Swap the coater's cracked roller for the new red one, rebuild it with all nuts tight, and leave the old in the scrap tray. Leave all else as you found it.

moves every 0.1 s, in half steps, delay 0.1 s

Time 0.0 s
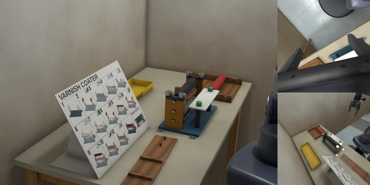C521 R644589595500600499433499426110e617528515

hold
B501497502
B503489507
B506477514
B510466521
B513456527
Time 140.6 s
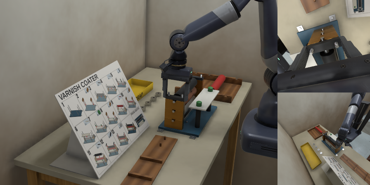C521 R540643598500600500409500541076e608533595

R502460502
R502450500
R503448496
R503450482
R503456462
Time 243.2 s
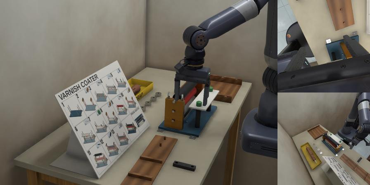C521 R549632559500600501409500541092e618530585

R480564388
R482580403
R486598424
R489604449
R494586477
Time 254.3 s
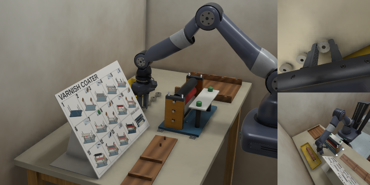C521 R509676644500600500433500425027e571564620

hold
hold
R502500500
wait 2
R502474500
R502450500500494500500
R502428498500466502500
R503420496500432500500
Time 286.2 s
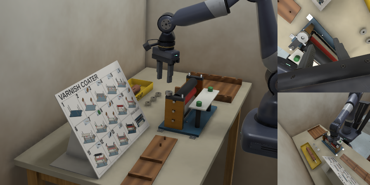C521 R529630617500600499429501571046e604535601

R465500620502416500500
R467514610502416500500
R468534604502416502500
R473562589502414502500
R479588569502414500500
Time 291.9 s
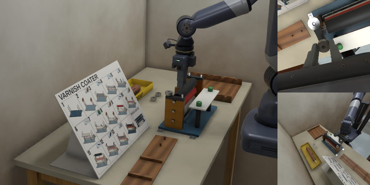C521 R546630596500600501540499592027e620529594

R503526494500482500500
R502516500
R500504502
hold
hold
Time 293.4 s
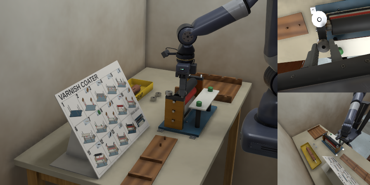C521 R547637595500600500527500596027e617530594

hold
R502504500
R502508500500508502500
R502510500498550502500
R502510500498594500500
R502510500498614500500
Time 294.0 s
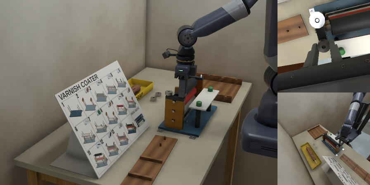C521 R547638595500600500549500587027e616530594

R502510500498620500500
R502510500498618500500
R502510500496618499500
R502510500496620499500
R502510500498622500500
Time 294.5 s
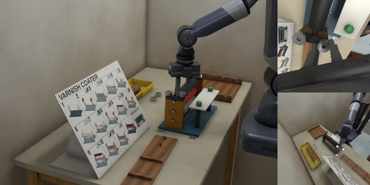C521 R547638595500600501600500507027e616530594

R502510500498620500500
R502510500498620500500
R502510500498620500500
R502510500498618500500
R502510500498620500500
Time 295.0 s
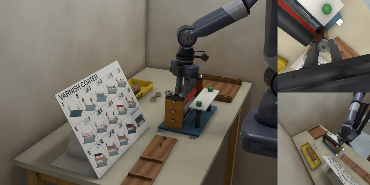C521 R547638595500600501551501414027e616530594

R502510500498622502500
R502510500498622502500
R502510500496620499500
R502510500496620499500
R502510500498618500500
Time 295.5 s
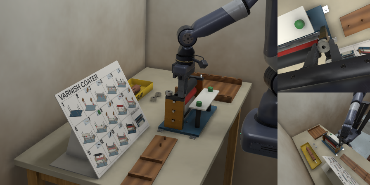C521 R547638595500600501445500417027e616530594

R502510500498618500500
R502510500498620502500
R502510500498618502500
R502510500496620501500
R502510500496620501500
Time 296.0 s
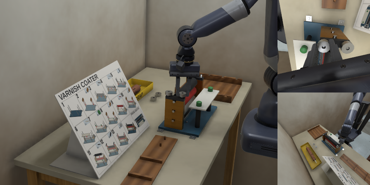C521 R547638595500600501401500512027e616530594

R502510500498620500500
R502510500498622500500
R502510500498612500500
R502510500498570500500
R502508500498526500500
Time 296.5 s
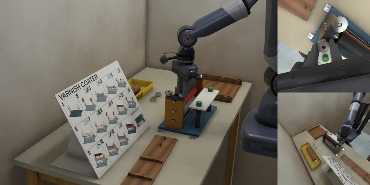C521 R547638595499600500464499593027e616530594

hold
hold
R502506500498502500513
R502504500498494500500
R502504500500450500500
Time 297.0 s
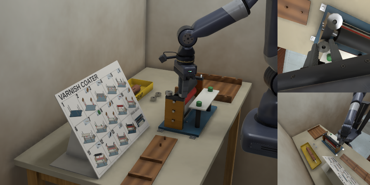C521 R547638595500600500475500597027e616530594

R502498500500406500500
R502498500500386500500
R500498502500380500500
R500500502502378500500
R502500502502380502500
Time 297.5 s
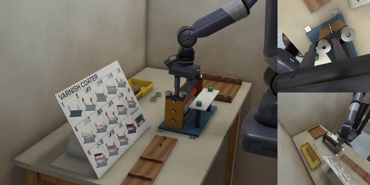C521 R547638595500600500408500538040e616530594

R502500500500382500500
R502498500500382500500
R500500500500380500500
R502500500502380500500
R502500502502378500500
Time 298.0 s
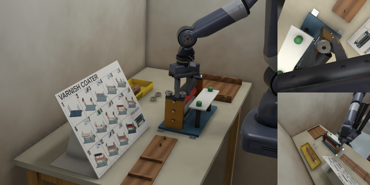C521 R547638595500600500418500443040e616530594

R502498502500378500500
R500498500500380500500
R500500500500382502500
R502500500502380502500
R502500502502380500500
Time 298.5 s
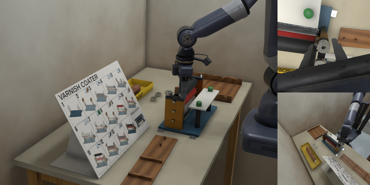C521 R547638595500600500516500401040e616530594

R502500500502380500500
R502500500500378500500
R502498500502380500500
R500498502502380500500
R500498502500378500500
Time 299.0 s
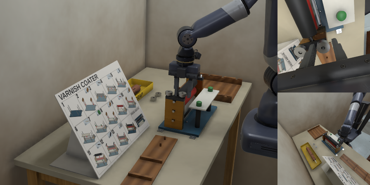C521 R547638595500600500599500483040e616530594

R502500502500380500500
R502500500502380502500
R502500500502390502460
R502500500500430500500
R502500500500474500500
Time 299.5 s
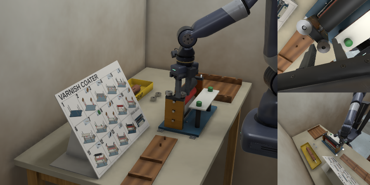C521 R547638595500600500569500573039e616530594

R500498502500496500500
R502498502500508500500
R502498502500550500500
R502498502498596500500
R502498502498616500500
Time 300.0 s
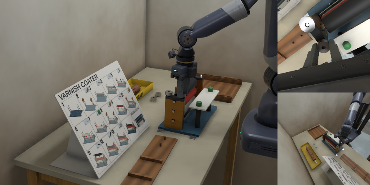C521 R547639595500600500571500570027e616530594

R502498502498618500500
R502498502498624500500
R502498502498620500500
R502498502498622500500
R504498503498620500500
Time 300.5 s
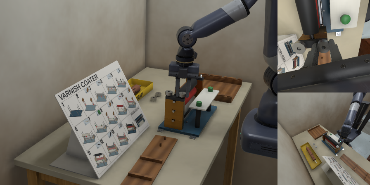C521 R547639594500600500591500458027e616530594

R504498503498622500500
R504498503498620500500
R504498501498620500500
R504498501498622500500
R504498501498622500500
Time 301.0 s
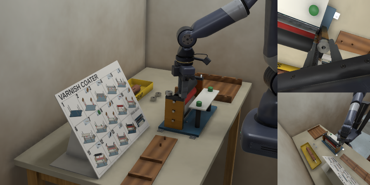C521 R546639595500600501501501400027e616530594

R504498501498620500500
R504498501496620499500
R504498501496620501500
R504498501498622502500
R502498500498620502500
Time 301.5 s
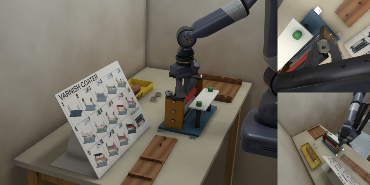C521 R547639595500600501416500446027e616531594

R502500498498622502500
R502500498498622502500
R502500498498618502500
R502500500498620502500
R502500500498620502500
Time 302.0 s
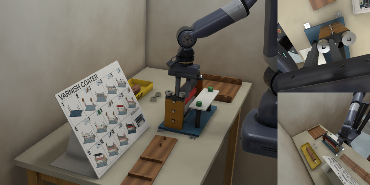C521 R547639595500600501415500553027e616531594

R502500500498612502500
R500498500498570502500
hold
hold
hold
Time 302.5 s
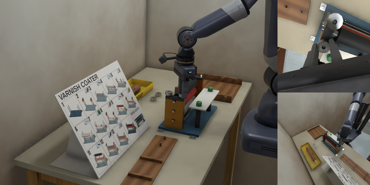C521 R547639595500600500475500597027e616531594

hold
R500498500500500500513
hold
hold
hold
R502500500498492502500
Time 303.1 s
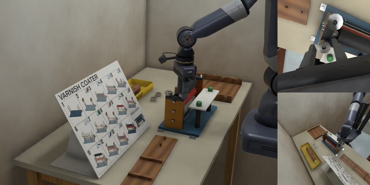C521 R547639595500600500475500597040e616531594

R502500500500450502500
R502500502502406500500
R502500502502384500500
R502498500500382500500
R502498500500382500500
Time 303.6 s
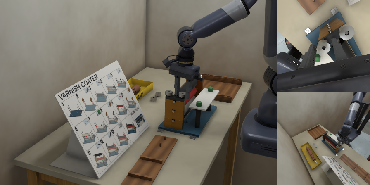C521 R547639595500600500419500559040e616530594

R502500500500378500500
R502500502502380500500
R502498502502378500500
R502498500500378500500
R500500500500380500500
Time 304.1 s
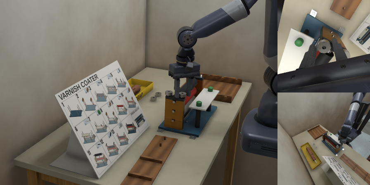C521 R547639595500600500412500452040e616530594

R500500500500380500500
R502500500502380500500
R502498502502378502500
R502498502500378502500
R502500500500382500500
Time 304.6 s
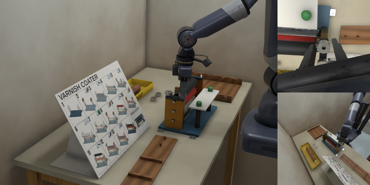C521 R547639595499600500506500400040e616530594

R502500500502382500500
R500498500502380500500
R502498500502382500500
R502500502502378500500
R502500502500380500500
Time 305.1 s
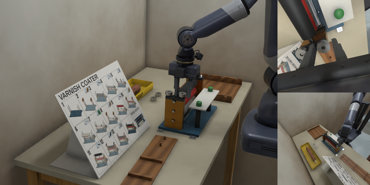C521 R547639595500600500596500473040e616530594

R500500500500380500500
R500498500502380502500
R502498500502380502500
R502500502500388500460
R502500502500432500500
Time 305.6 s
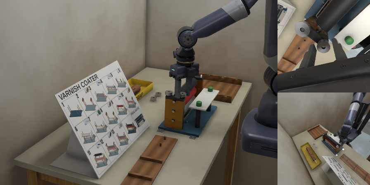C521 R547639595500600500575500566040e616530594

R502498500500474500500
R502498500
R502498500500508500500
R502498500500552500500
R502498500500596500500
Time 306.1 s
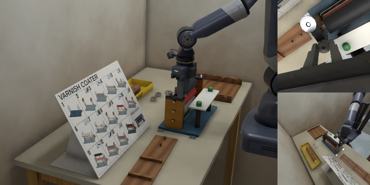C521 R547639595500600500564500577027e616531594

R502498500498618500500
R502498500498620500500
R502498502498618500500
R502498500498622500500
R502498500498620500500
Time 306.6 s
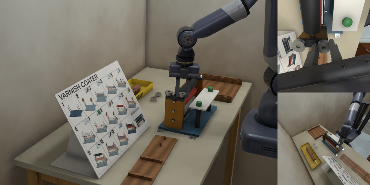C521 R547639595500600500598500479027e616531594

R502498500498622500500
R502498500498620500500
R502498500498622500500
R502498500498620502500
R502498500498618502500
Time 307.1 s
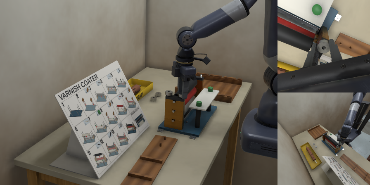C521 R547639595500600501522501403027e615531594

R502498500498620502500
R502498500496622499500
R502498500496620501500
R502498500498620502500
R502498500498622502500
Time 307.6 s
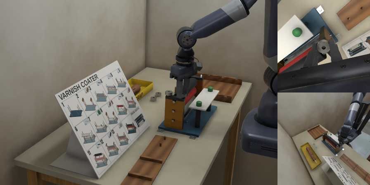C521 R547639595500600501423501437027e615531594

R502498500498622502500
R502498500498620502500
R502498500498620502500
R502498500498620502500
R502498500498618502500
